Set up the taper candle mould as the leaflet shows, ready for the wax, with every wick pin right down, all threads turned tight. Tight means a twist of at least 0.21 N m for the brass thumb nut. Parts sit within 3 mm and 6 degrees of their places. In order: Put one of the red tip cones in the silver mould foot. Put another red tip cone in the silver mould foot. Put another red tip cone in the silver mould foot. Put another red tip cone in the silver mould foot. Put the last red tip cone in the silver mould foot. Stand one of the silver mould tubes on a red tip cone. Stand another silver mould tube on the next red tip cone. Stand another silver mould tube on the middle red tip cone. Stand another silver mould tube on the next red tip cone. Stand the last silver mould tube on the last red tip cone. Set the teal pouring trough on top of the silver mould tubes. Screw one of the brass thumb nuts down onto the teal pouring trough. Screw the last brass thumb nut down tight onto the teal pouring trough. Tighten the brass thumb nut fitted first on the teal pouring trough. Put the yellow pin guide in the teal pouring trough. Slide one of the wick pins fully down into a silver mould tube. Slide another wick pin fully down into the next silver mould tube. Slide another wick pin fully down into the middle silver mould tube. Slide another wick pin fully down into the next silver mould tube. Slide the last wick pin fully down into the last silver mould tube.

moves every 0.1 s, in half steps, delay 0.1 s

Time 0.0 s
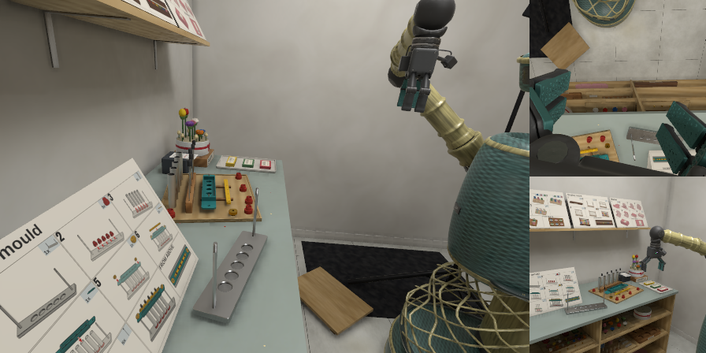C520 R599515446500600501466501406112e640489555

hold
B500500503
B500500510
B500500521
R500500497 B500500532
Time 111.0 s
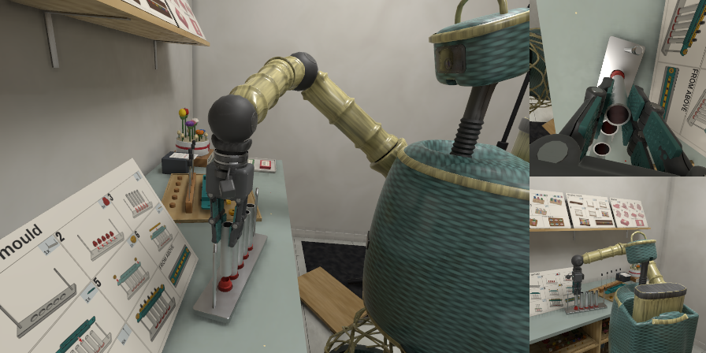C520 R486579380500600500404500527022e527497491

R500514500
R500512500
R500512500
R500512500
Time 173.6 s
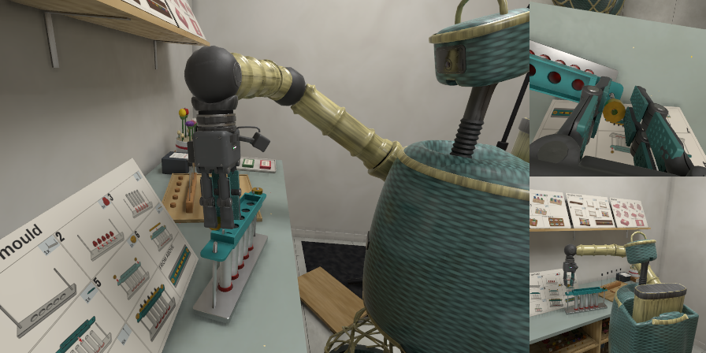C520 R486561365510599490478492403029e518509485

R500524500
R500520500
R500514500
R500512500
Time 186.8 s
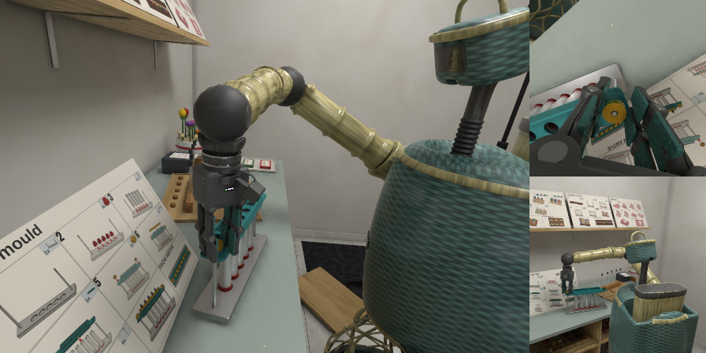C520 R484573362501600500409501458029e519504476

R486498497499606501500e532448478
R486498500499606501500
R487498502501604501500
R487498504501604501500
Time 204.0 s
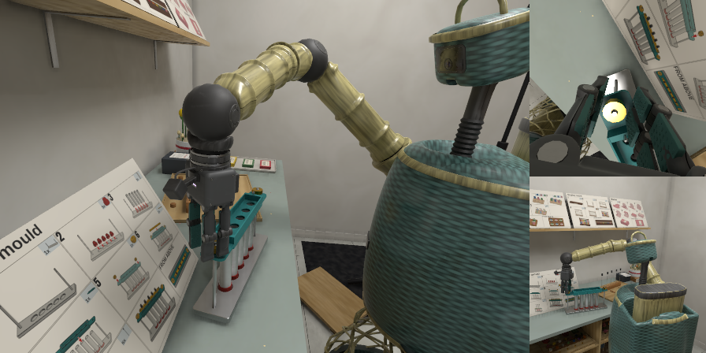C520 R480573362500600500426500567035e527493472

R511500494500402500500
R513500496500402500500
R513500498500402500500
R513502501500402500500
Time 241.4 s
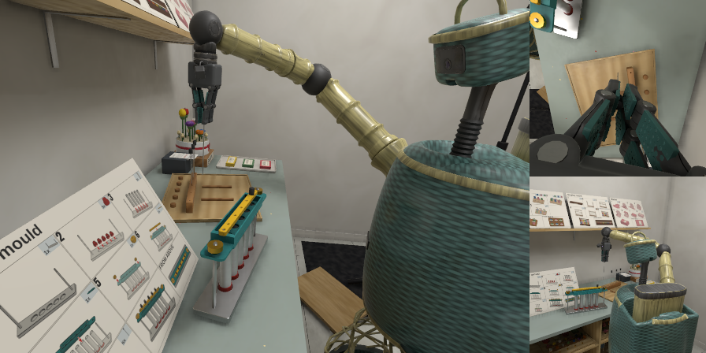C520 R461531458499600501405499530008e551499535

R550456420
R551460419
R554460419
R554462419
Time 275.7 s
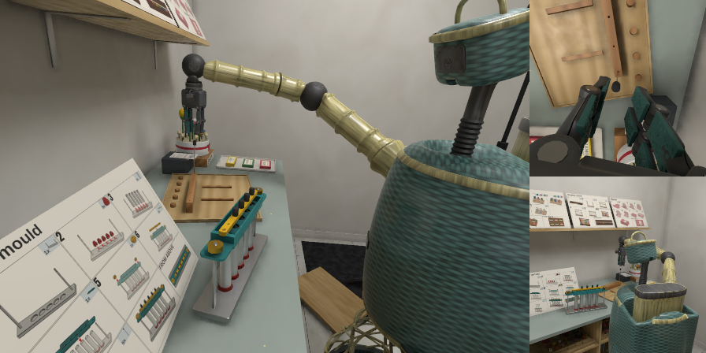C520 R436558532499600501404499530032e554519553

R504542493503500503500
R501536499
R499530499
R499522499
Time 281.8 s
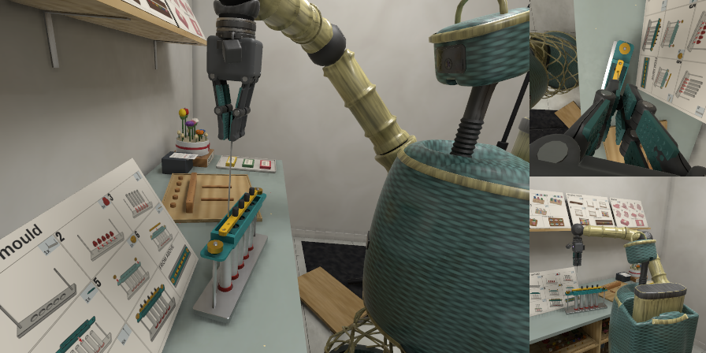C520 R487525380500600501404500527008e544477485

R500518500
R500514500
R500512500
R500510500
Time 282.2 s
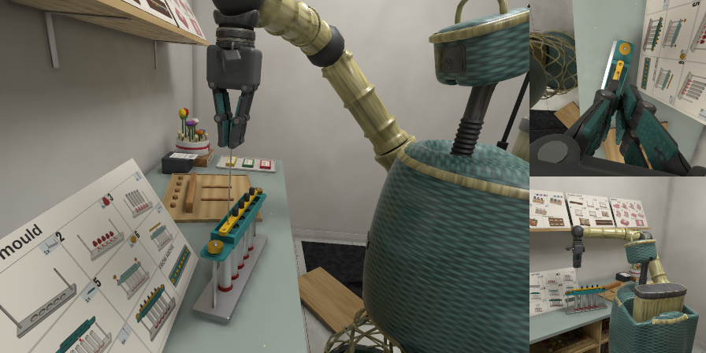C520 R487528380500600501404500527008e543478485

R500510500
R500510500
R500508500
hold
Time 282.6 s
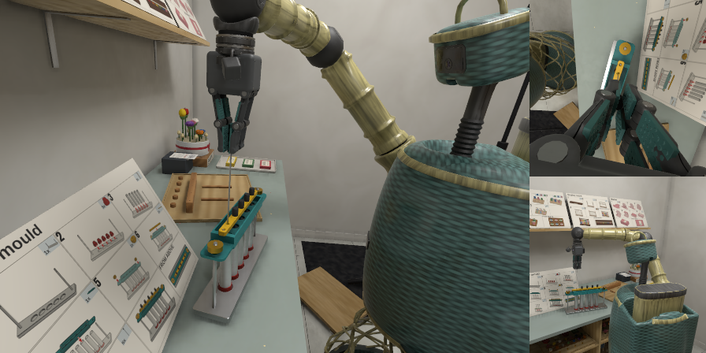C520 R487530380500600501404500527008e543478486

hold
hold
R500524500
R500552500
R500574500
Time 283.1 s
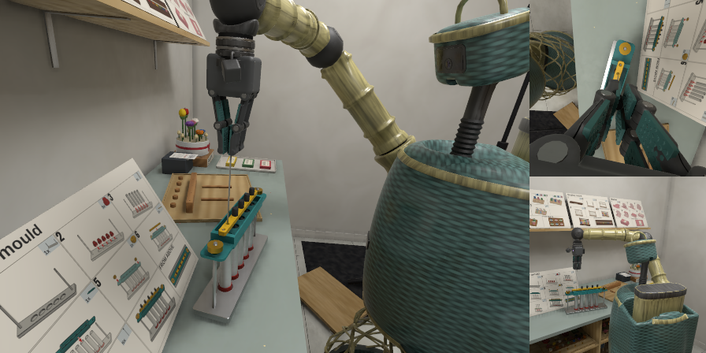C520 R487534380500600501404500527008e542480487

R500584500
R503590500
R503590500
R500576500
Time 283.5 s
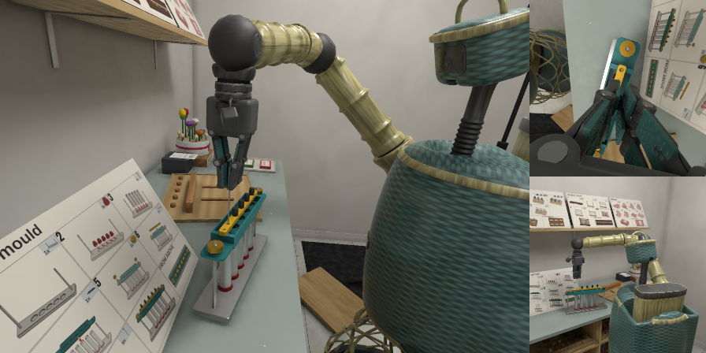C520 R487552380500600501404500527008e537485489

R500564500e487514502
R503548500
R503536500
R501526501
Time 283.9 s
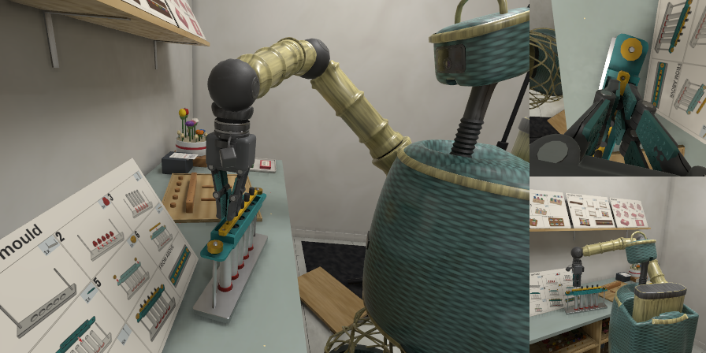C520 R487565380500600501404500527008e534488489

R501520501
R503512500
hold
hold
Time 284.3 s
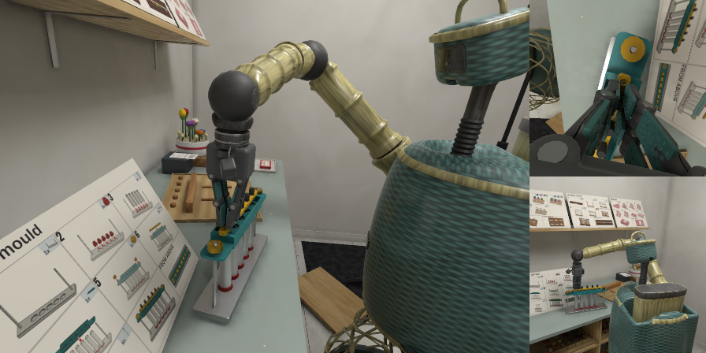C520 R487568380500600501404500527008e534488489

R501506499499500499515
R501504499
hold
hold
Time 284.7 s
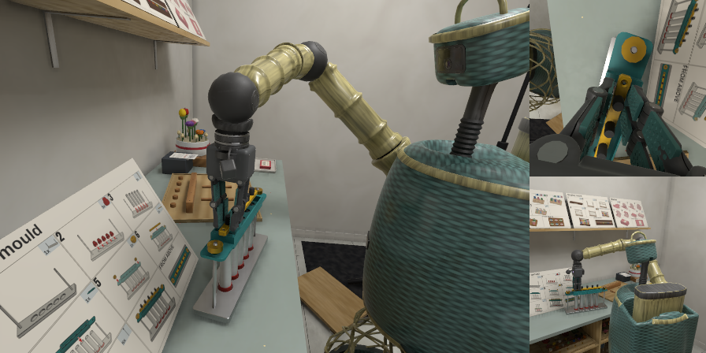C520 R487569380501600500404500527023e533489489

hold
hold
hold
hold
R504470501
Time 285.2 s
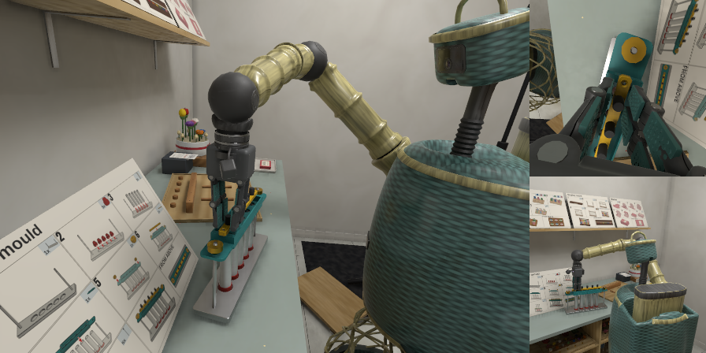C520 R487568380501600500404500527023e533489489

R513440501500500500517
R540426499
R565430496
R582440496
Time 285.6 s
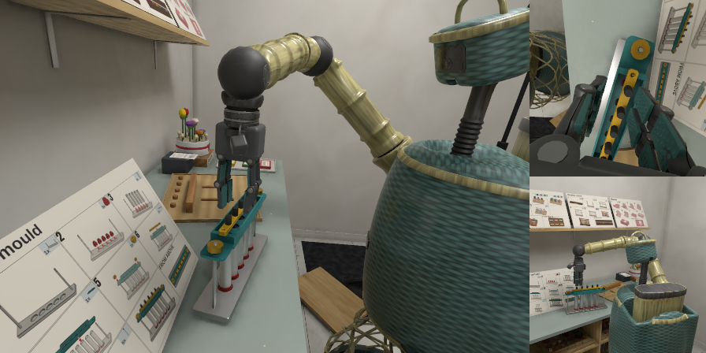C520 R495554380500600500404500527040e540483491

R590452496
R583462498
R569468498e538470507
R552476498
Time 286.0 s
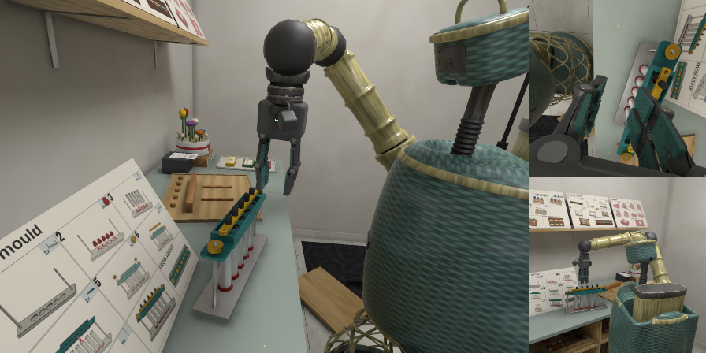C520 R512545379500600500404500527040e549475494

R535484498
R517494500
hold
R501500499
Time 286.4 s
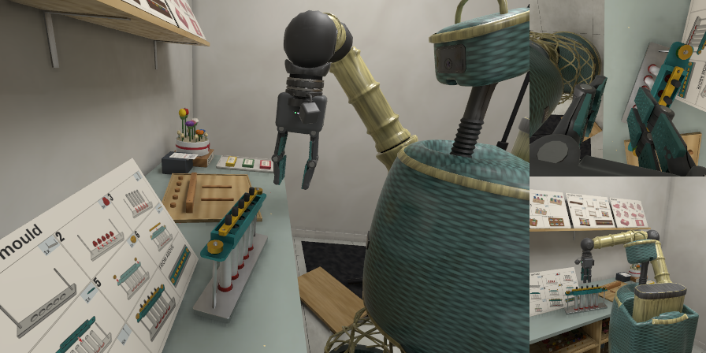C520 R517544379500600500404500527040e552474494

hold
hold
hold
hold
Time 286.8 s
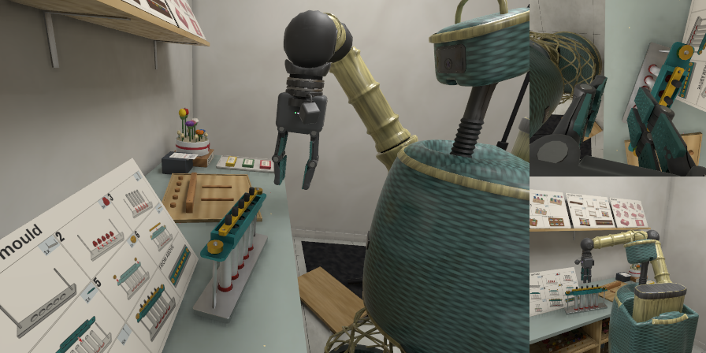C520 R517543379501600500404501527040e551474494

hold
hold
hold
hold
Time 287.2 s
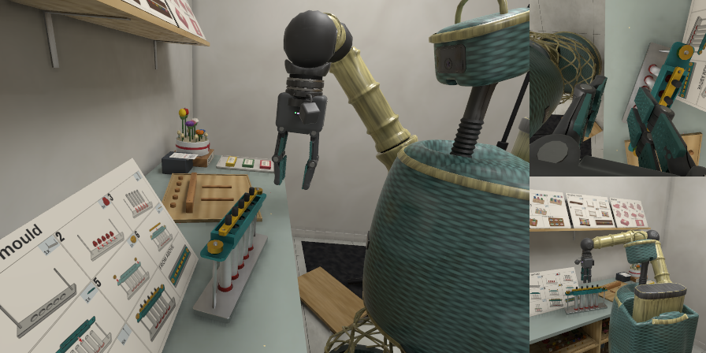C520 R517543379501600500404501527040e551474494

done
